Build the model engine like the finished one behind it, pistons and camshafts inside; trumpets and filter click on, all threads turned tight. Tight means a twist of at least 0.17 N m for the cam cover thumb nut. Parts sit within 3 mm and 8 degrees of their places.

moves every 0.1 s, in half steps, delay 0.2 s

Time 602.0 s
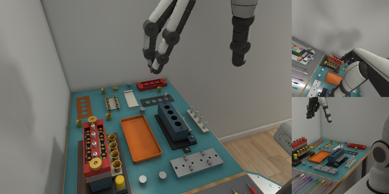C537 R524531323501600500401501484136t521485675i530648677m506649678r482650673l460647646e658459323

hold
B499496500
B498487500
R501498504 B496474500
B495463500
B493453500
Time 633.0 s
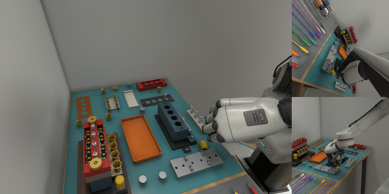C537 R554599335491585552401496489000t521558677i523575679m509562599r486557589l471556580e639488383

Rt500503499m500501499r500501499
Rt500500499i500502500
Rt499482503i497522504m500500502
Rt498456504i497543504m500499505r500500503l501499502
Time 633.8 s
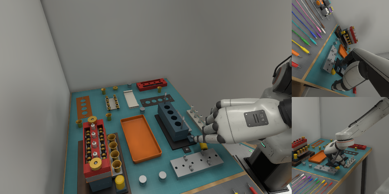C537 R554599335492585552401497490074t521504679i521637680m509561604r486559590l469556579e639488383

Rt500491498i501507498m500500501r500499502l500500502
Rr500499502l501500502
Rl501500503
Rt500506502i500498501l501500503
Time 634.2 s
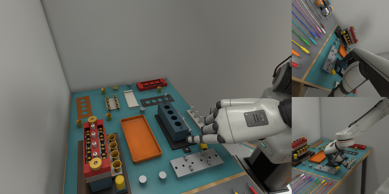C537 R554599335492585552401497490098t522485675i522647677m509562605r486558593l469556582e639488383

R500496503t499512502i499491502
R500494503t499516501i499490501
R498496504i500489500
R497498505t500508499i500489500
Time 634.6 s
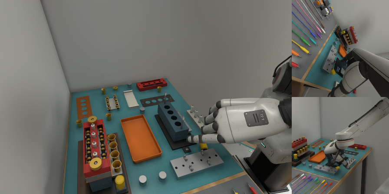C537 R554598335492585552401497489082t521497677i521639678m509562605r486557594l470556585e639488384

R497500505497500500500t500510500i500488500
R494502505496500501500t500513500i500488500
R495504507494500499500t500512500i500488500
R495504507494500499500t501510500i500488497
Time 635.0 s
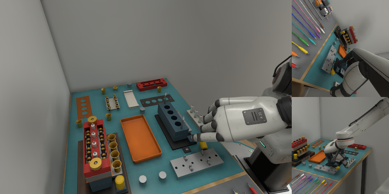C537 R552598336491586551401496490061t521510677i521623678m509562605r486557594l470556585e640488384

R495504507493500501500t501508496i500488490
R495506507493500501500t500509488i501488481
R495506507490500500500t500509483i502489483
R497506505490500500500t500504489i502490490
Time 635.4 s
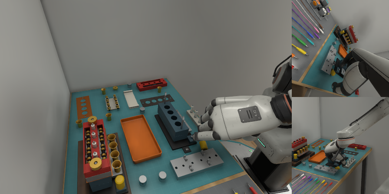C537 R551600336492588547401496490038t522524672i522605666m509562605r486557594l470556585e641488386

R498504507490500500500t501504490i501491497
R496504508490500500500t502508494
R495504507490500500500t501505498i500499500
R497506505492500499500t500502500i500498499m500500499r500500499l500500499
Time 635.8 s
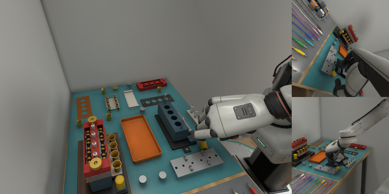C537 R551602337492591540401495490024t523532656i524594656m509561605r486557594l470556585e643488389

R497506505492500499500t500499499i500498500m500501500r500500501l500499500
R497506505490500500500t501505498r500500501
R497504505490500500500t500501498i500497499r499500500l501500500
R497504505491500502500t500504498i501494498m500500497r500500497l501501497
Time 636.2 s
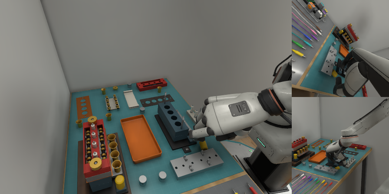C537 R550603337492594534401495491021t524536655i524593657m509562605r486557594l470555585e644488391

R498506504493500501500t500504500i500499500m500500501r500500499l501500500
R498506504492500499500t500503500i500499500m500500501l500500501
R497504505492500499500t500500501i499503501m500500502r500500502
R498504507493500501500t501501500r500500501
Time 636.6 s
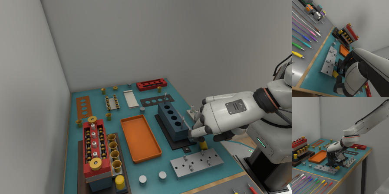C537 R549605338492596528401495491015t524540654i525590656m509562605r486557593l470555584e646488392

R498506504494500502500
R498504504496500501500t500501500
R498504504494500499500
R498504504
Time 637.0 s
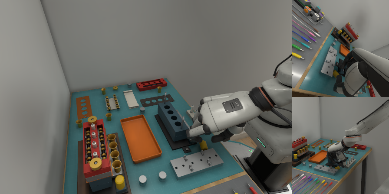C537 R549606338492597523401494491015t524541654i524592656m509562605r486557594l470556585e647488393

R500504503496500501500
R500504503496500501500
R498504504
R497504503497500500500
